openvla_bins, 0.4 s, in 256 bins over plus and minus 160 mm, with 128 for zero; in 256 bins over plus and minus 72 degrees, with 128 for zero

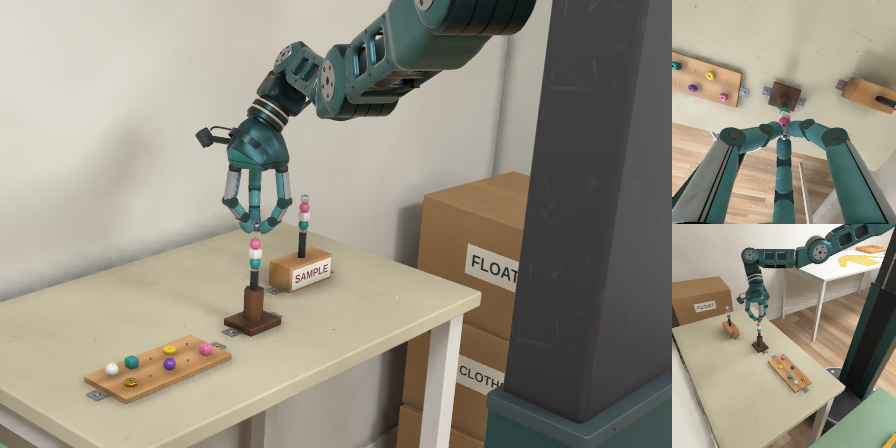R -123 -2 1706, -6 94 33, 79 -16 59, 9, tips 0 -12 152, 12 7 152, -12 7 152. Base. Camera 740, 7 -94 -33

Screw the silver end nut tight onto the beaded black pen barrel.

128 134 130 128 128 128 0 128 128 128 128 128 128 128 128 128 128 128 128
